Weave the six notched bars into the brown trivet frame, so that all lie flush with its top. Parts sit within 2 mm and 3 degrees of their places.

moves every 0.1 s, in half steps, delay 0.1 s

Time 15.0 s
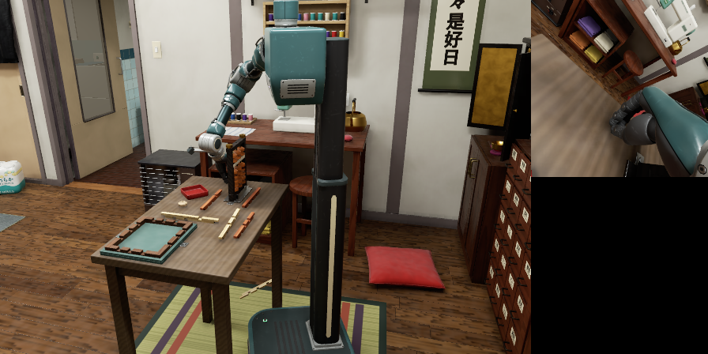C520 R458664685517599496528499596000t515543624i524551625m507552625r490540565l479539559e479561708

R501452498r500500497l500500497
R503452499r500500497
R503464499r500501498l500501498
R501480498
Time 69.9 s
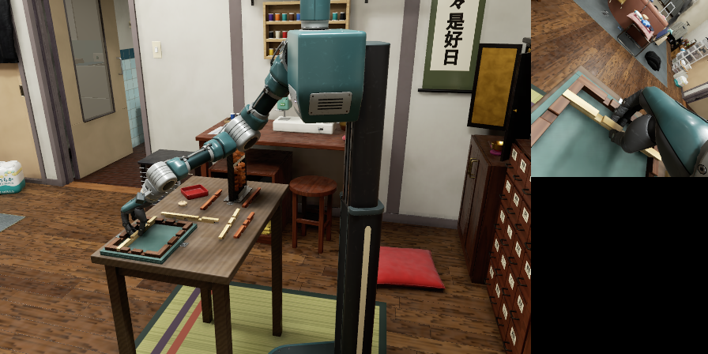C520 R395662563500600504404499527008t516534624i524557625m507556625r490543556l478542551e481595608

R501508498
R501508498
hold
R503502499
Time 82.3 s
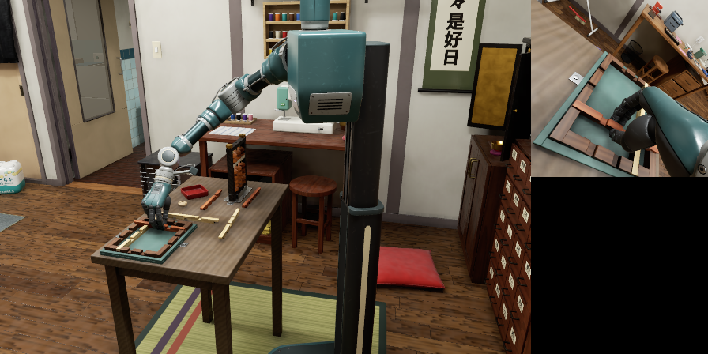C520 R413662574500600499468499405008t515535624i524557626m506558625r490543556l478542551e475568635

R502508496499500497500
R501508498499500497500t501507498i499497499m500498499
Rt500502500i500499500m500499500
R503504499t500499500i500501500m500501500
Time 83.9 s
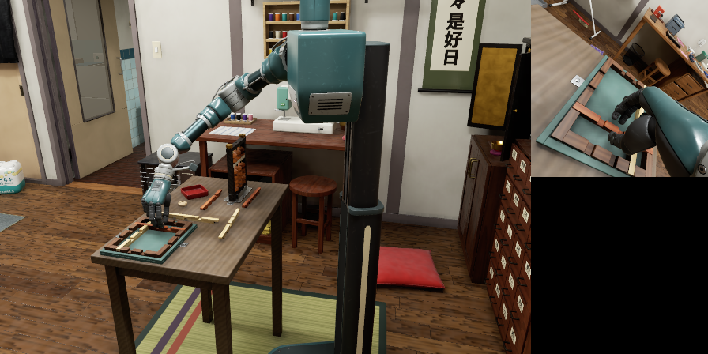C520 R415657574499600499474498404020t515529625i524564626m507564625r490540565l478540558e477565639

R571480514509444540500
R578488515512438542500l501500501
R583492513517434533500
R589492514523430521500
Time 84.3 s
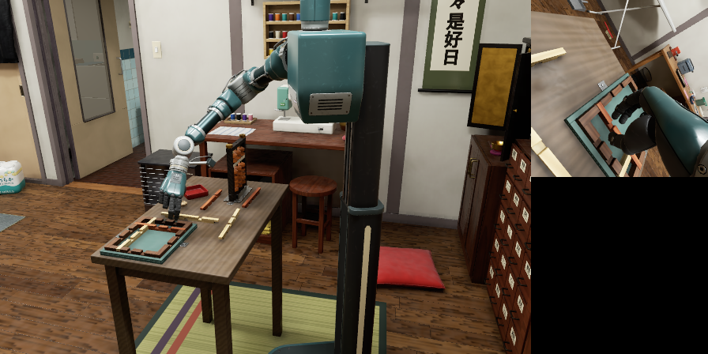C520 R428653578472596499514503401020t515529625i524564626m507565625r490540566l479539559e486560649

R593494516527426509500
R595496517529424501500e503472513
R595498517527426491500
R588500516525428481500
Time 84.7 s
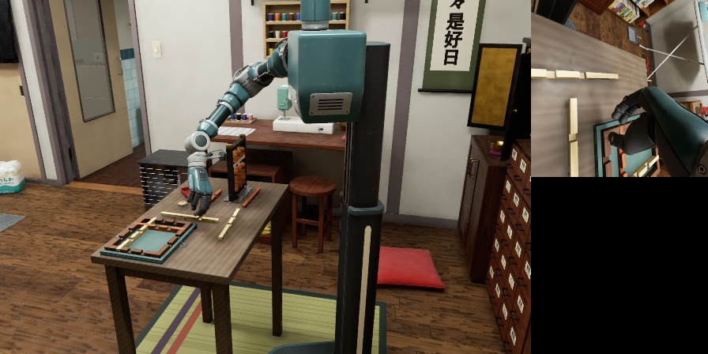C520 R447651582466594499561521424020t515529625i524564626m507565625r490540566l479539560e487555652

R582504515521430468500
R575506516516434456500
R562512511508446457500
R547518508504458466500
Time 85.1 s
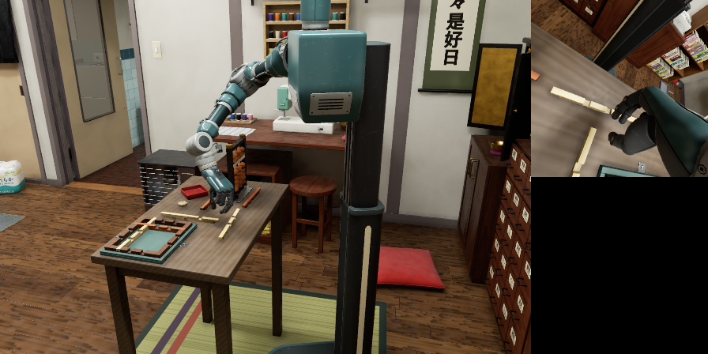C520 R464652585488599499593511464021t515529625i524564626m507565625r490540566l479539560e481558647

R529522504504474479500
R515522501503488490500
R505520498
R503514499
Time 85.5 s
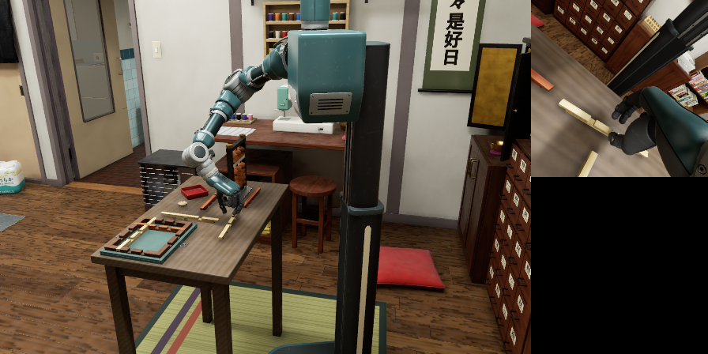C520 R469656586501600499598499480021t515529625i524564626m507565625r490540566l479539560e478561643

R501508498
hold
hold
R501506498
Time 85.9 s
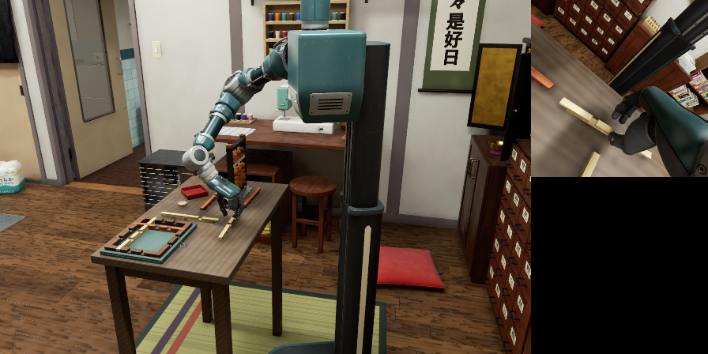C520 R469657586501600499598499480021t515529625i524564626m507565625r490540566l479539560e478562643

R501514498e495498497
R501522498
R499524497
R502526496
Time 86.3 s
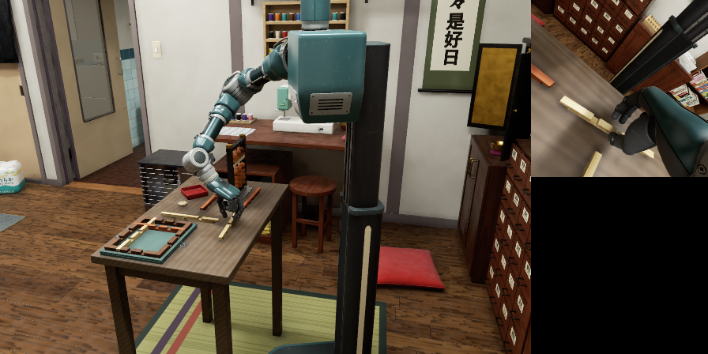C520 R469660586501600499598499480021t515529625i524564626m507565625r490540566l479539560e477563641

R501524498t500504500i500496500m500498500
R503518499t500506500i500494500m500495500
R503512499t500506500i500494500
Rt500506500i500494500m500495500
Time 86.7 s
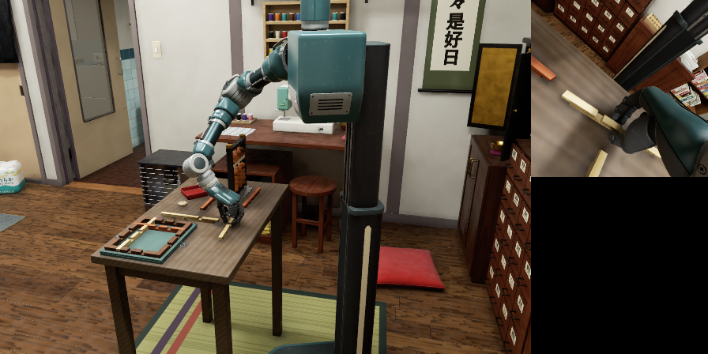C520 R469665586501600499598499480012t515533625i524560626m507561625r490540566l479539560e477565640

Rt500501499i500497499m500495500
Rt500500499i499499499m500498500
Rt501507498i499496499l500500499
R501496498t501513497i499495499m499498499r500500497l500500497
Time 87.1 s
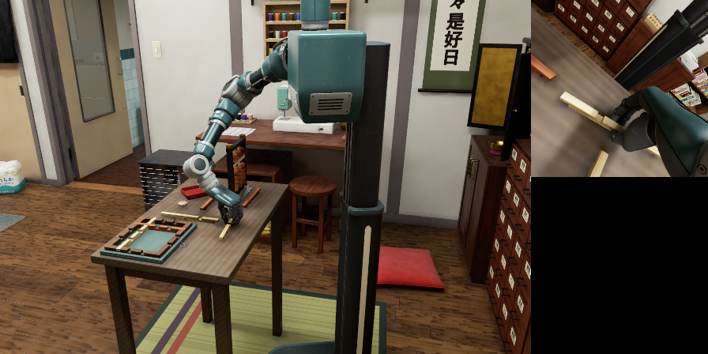C520 R469665586501600499598499480010t515533625i524558625m507558626r490540566l479539560e477565640

R501486498m499498498
R501468498t501510497i499494498m500496498r500500497l501500497
R503454499r500500497l501501498
R503454499500502500500l501501498
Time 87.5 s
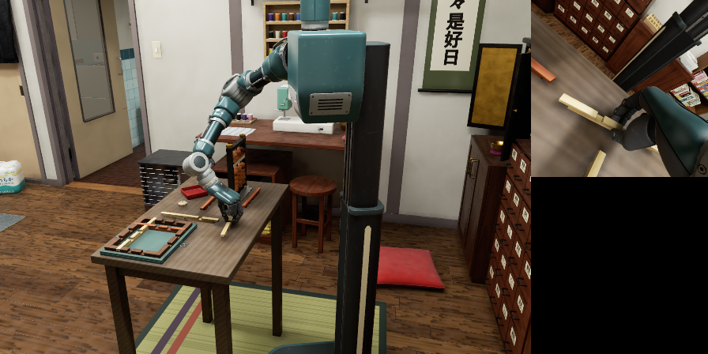C520 R469660586500600499598499480008t514536625i524558626m506559625r490540563l479540556e478562642

R503462499r500500497l500500498
R502480496
Rr500501497l500500498
R501500498
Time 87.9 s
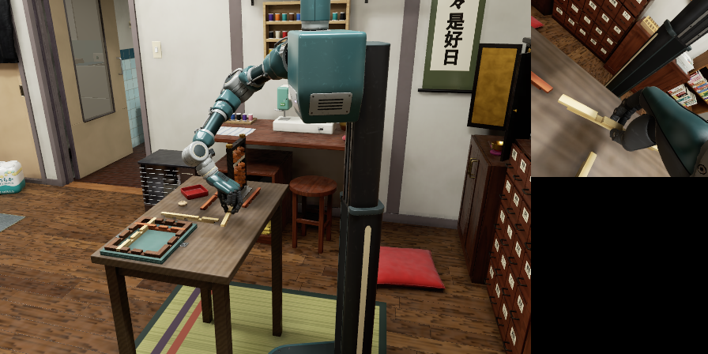C520 R469654586501600499598499479008t514536624i524558626m507559625r490540559l479540554e478560644

hold
R501500498m499495498r500501498l500501498
R492490498499506502500
R481478497499516506500
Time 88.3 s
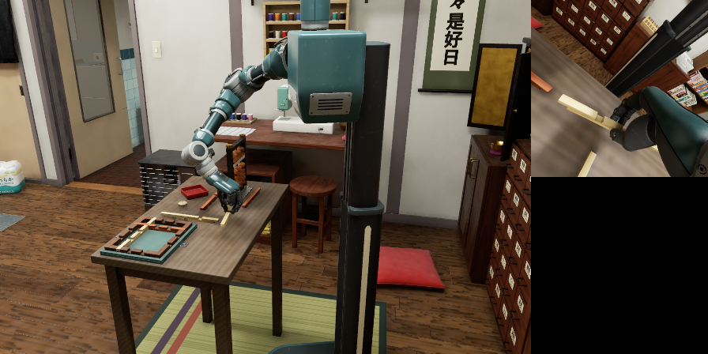C520 R469653586501600499598499479008t514536624i524558626m506559625r490542557l478541552e478560644

R464462495499536515500t502510497r499501499
R453452492497552523500e530458538
R447448489494564529500
R447450484491568531500
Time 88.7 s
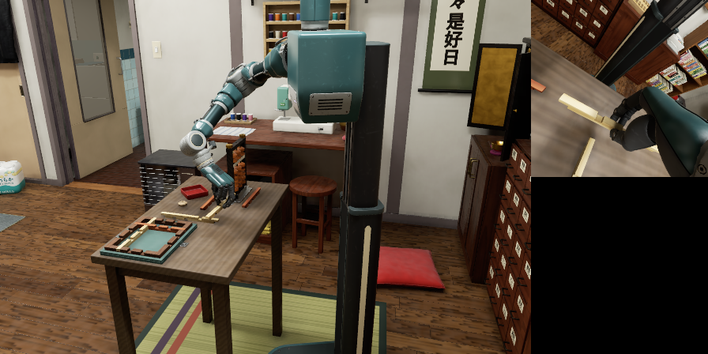C520 R460645585489599499587510452008t515536625i524558626m506559625r490542556l478541551e484552651

R448454483487570525500
R446460482482572518500
R443468480479574510500
R443476480478574504500
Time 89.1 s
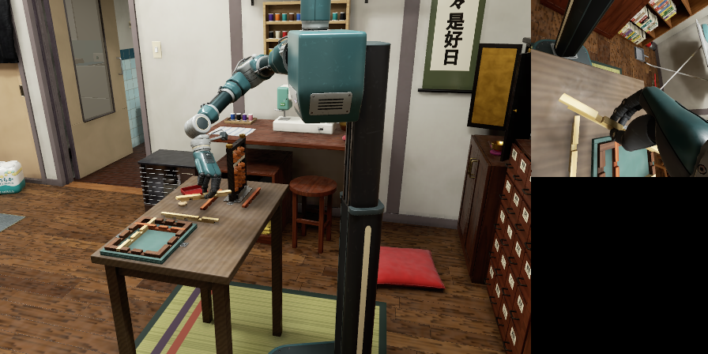C520 R448636582473596500551514415008t515536625i524558626m506559625r490542556l478541551e492548657

R443484480478574500500
R446492482476574499500e505496503
R449496481478570500500
R455500482479564501500
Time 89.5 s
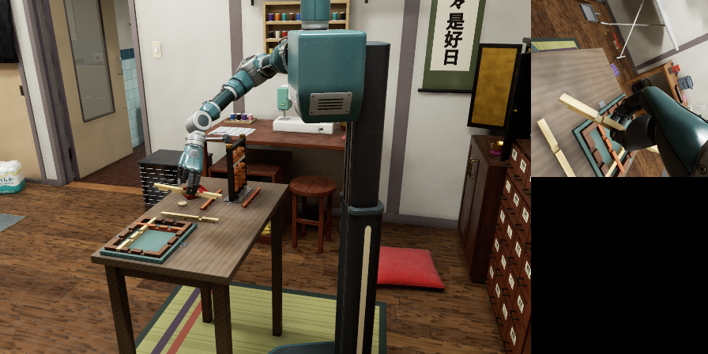C520 R436633578474597499500499400008t515536625i524558626m506559625r490542556l478541551e493548657

R459504479480562499500e513536496
R460510477480562499500e525564490
R462516478481562497500e531582482
R457522478482566491500e527596469
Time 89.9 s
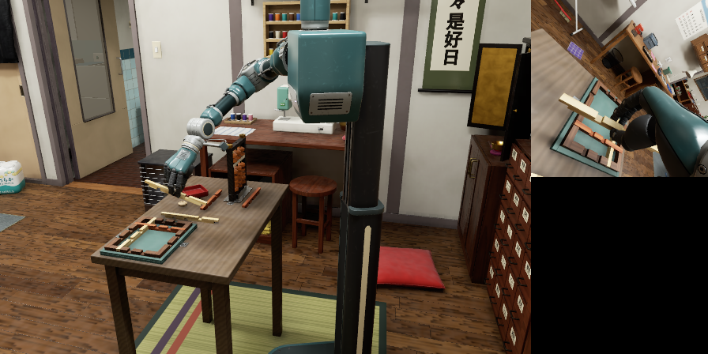C520 R427633574474597497457486411008t515536625i524558626m506559625r490542556l478541551e496559655

R453530478483572485500e521604455
R451534477488576480500e508602441
R454534476489576477500
R455530475493576474500
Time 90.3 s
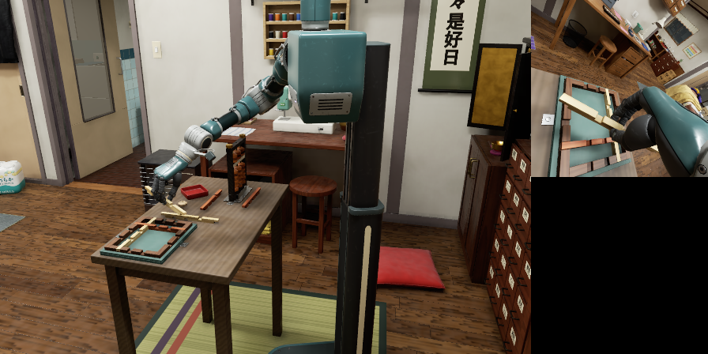C520 R417639570485599496418485444008t515536625i524558626m506559625r490542556l478541551e498579643

R457528474497576476500
R460528473499576479500
R465532471500574482500
R473538470500570491500e472548400
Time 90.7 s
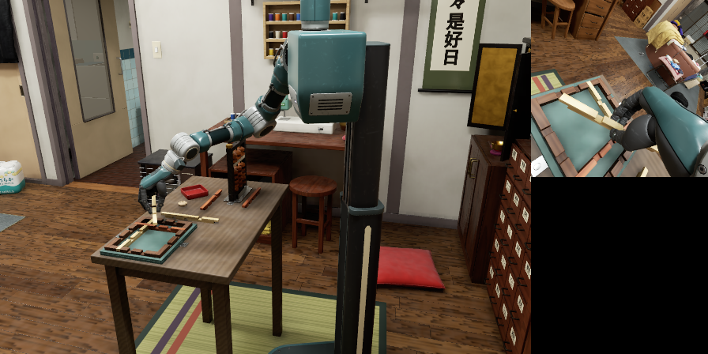C520 R409645565499600496400499494008t515536625i524558626m506559625r490542556l478541551e493594624

R481542472501564498500e482538408
R490540479504546502500e491526430
R496534487504528502500
R499528493502512501500
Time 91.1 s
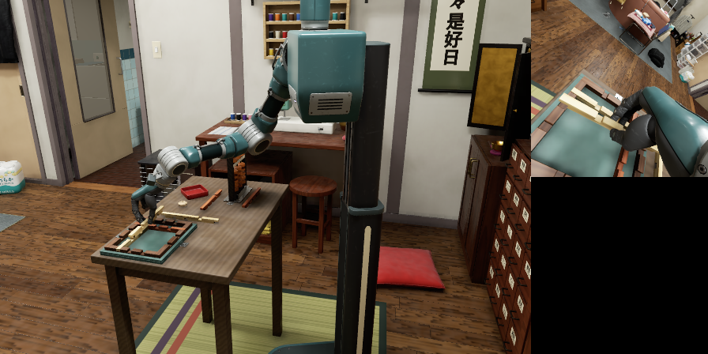C520 R405652561500600496406501533008t515536625i524558626m506559625r490542556l478541551e491600609

R502522496
R503516499
R503510499
hold
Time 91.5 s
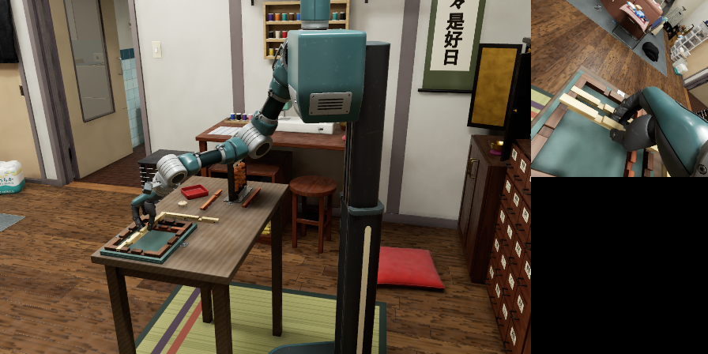C520 R404656560500600496407501536008t515536625i524558626m506559625r490542556l478541551e491601608

hold
hold
R501502498501500503500
R501504498503500504500
R503510499504498505500
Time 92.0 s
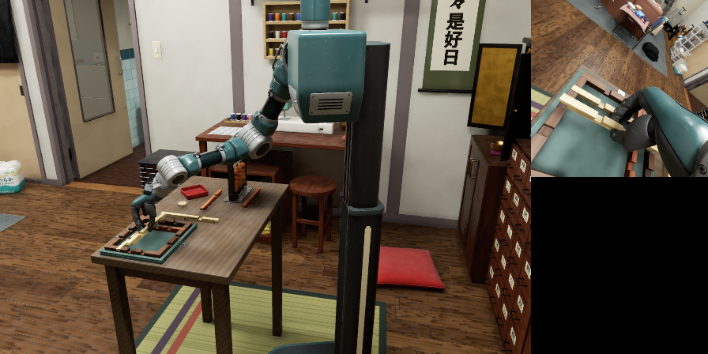C520 R404657560499600497407500536008t515536625i524558626m506559625r490542556l478541551e492601608

R503512499504498505500
R502514501
R501512498501500503500
R503510499t502509498i498494498m500495497r500501500
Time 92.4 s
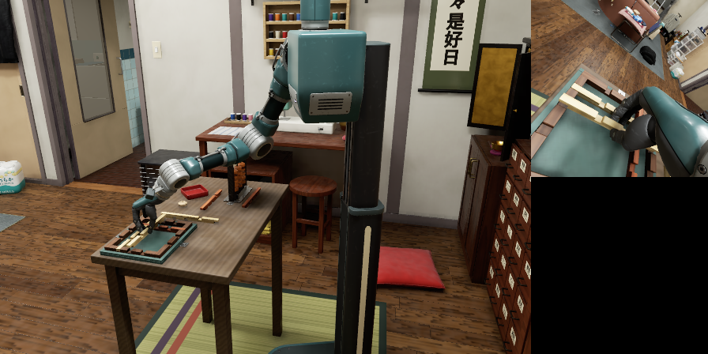C520 R404659561497600499406497535008t515536625i524558626m506559625r490542556l478541551e492602607

R503508499
R501504498
hold
hold
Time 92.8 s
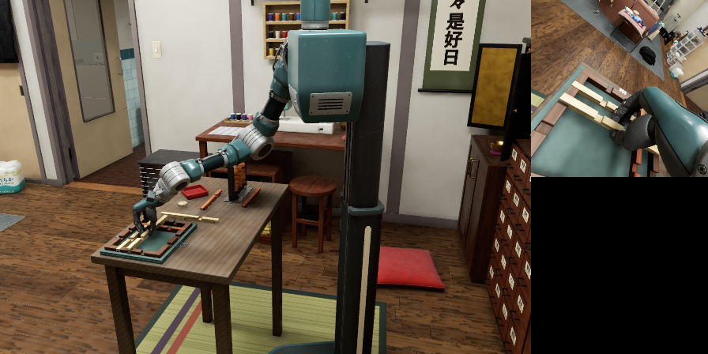C520 R404660561496600499406497535008t515535625i524557626m506558624r490543556l478541551e492602607

hold
R501500498498500499500
R501500498497498496500
R500500500496496495500
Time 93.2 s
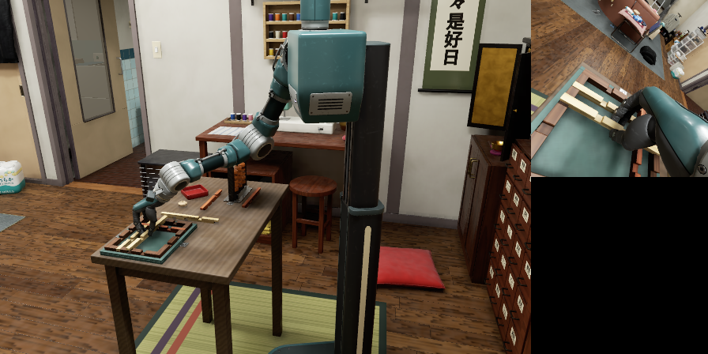C520 R404660560497600498406498535008t515535625i524557626m506558624r490543556l478541551e492602607

R500502500496496495500
R500504500497496496500
R500508500497498496500
R502508501
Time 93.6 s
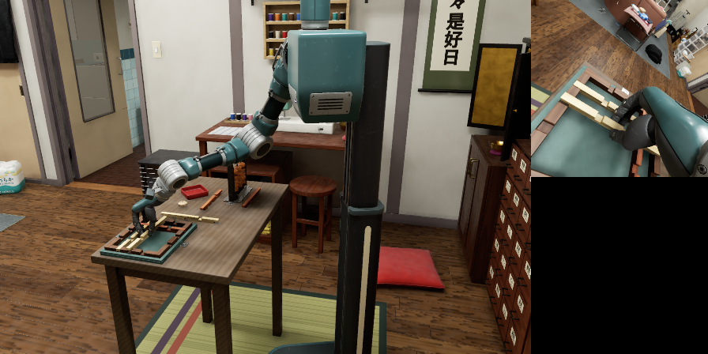C520 R404661561500600496405502532008t515535625i524557626m506558624r490543556l478541551e492601608

R503508499
hold
hold
Rt501510497i499495498m500497499
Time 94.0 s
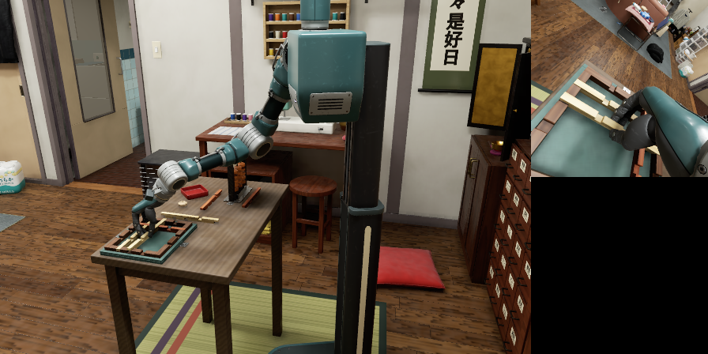C520 R404662561501600495405502532008t515535625i524557626m506558624r490543556l478541551e492601608

hold
hold
R501504498503500499500
R501506498
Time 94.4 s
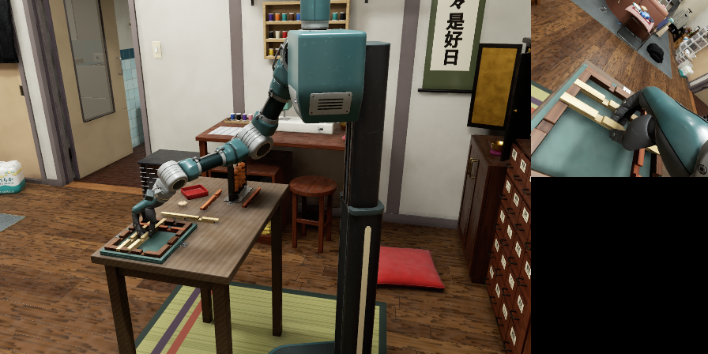C520 R404662561501600496405502532008t515535625i524557626m507558625r490543556l478541551e492601607

R502508496504498497500
R501508498504498497500t501508498i500496499m499497499
R503504499t500503500i500499500m500499500
R503500499t500499500i500501500m500501500
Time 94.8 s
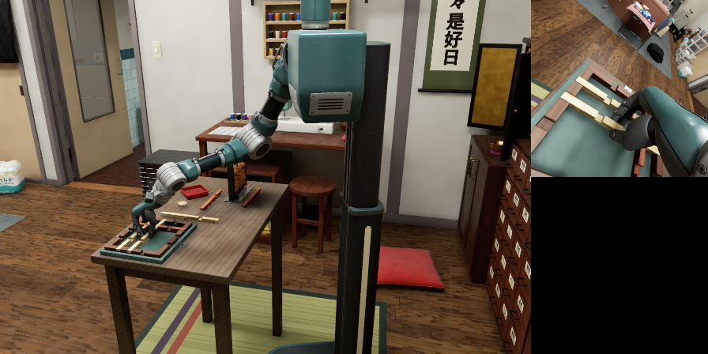C520 R404663560502600498405503531008t515534625i524558626m506558625r490543556l478541551e491601607

Rt500499500i499501500m500502500
Rt500498500i500502500m500503500
Rt500498500i500502500m500504500
Rt500497499i500503499m500505500
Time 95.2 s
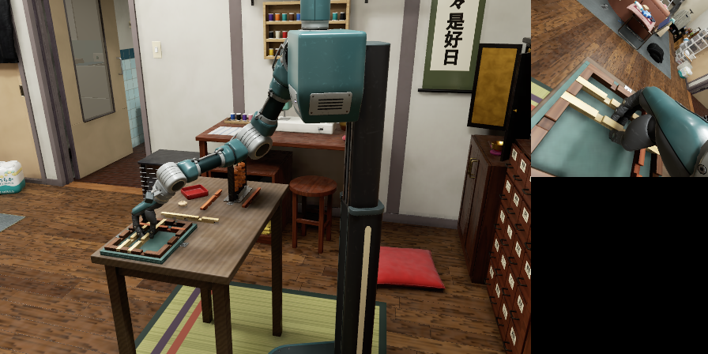C520 R404663560503600498405503531012t515532625i524560626m507559624r490543556l478541551e491601607

Rm500505500
Rt500498500m501506501
Rm501506501
hold
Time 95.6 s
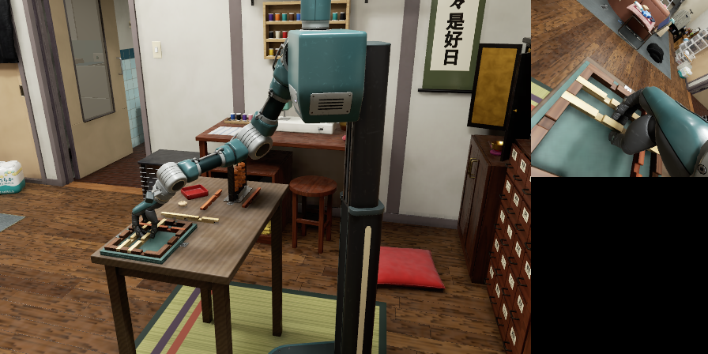C520 R405663561502600498405503531017t514530625i524562625m507560623r490543556l478541551e491601607

Rm500507502
R499496497
R498490499m500508503
R501474503500496500500
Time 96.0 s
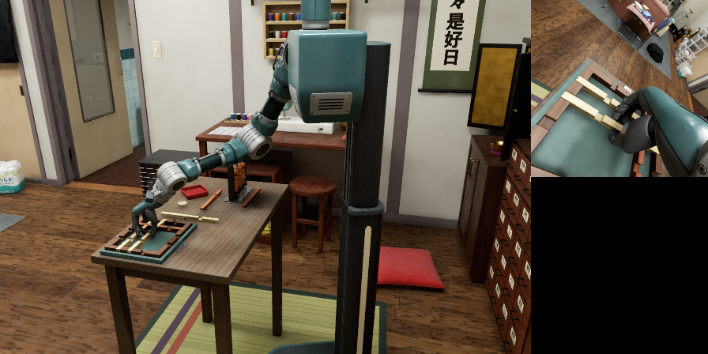C520 R404662561502600498405503531020t514530625i524563625m507566625r490543556l478541551e491601607

R505456503501488498500t500498500i500502501r500499502l500499501
R512444513501470498500m500499499r500497503l500499503e497474559
R517440524500450500500t501499499i500502500m500497499r500499503e500458588
R523446539502432505500r500499506l501499505
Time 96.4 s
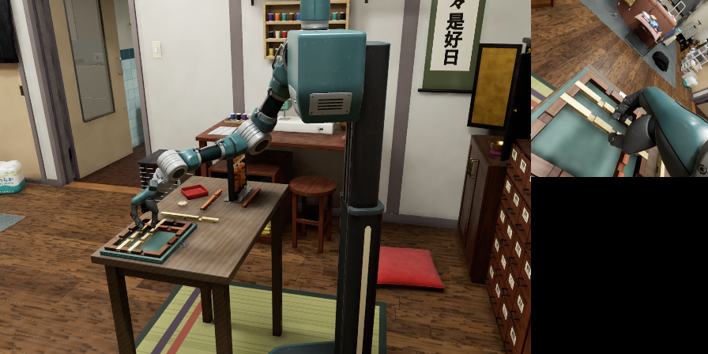C520 R406651563503600499401503512023t515528625i524564626m507567625r490541559l478540553e491596618

R527454543503424513500
R529464549503420520500r500500504
R528472550505420525500r500500502l500500502
R526478554509420527500r500500502
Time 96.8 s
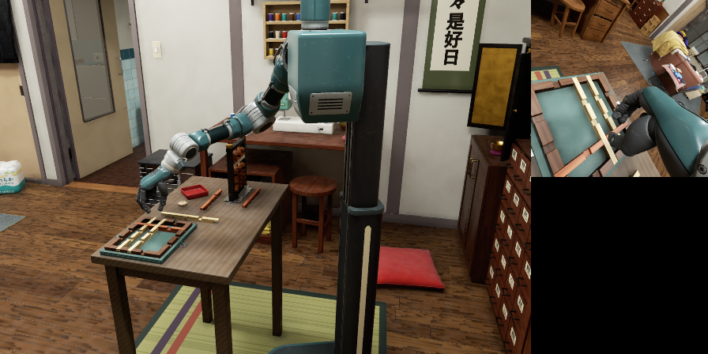C520 R411643573490600501410491458022t515528624i524565625m507565625r490541564l478539558e496582640

R523482557514422525500l500500502
R517488554514432521500l501500501
R515492546514446512500l501500501
R511496539514456507500e475420528
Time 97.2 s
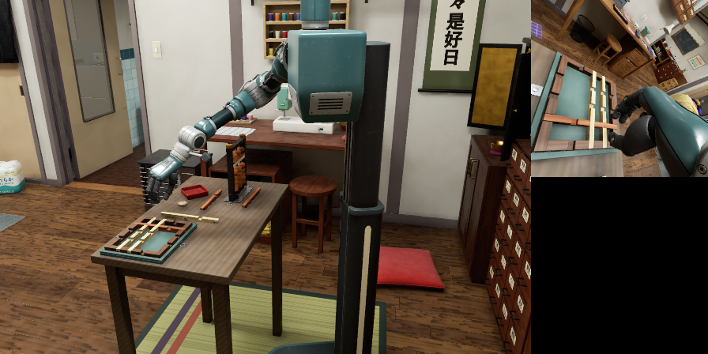C520 R414640584475597502441487420022t515528624i524565625m507565625r490541566l479539559e495563652

R512496538513458505500
R513496540514458503500
R514496539516456499500
R518498536517454497500
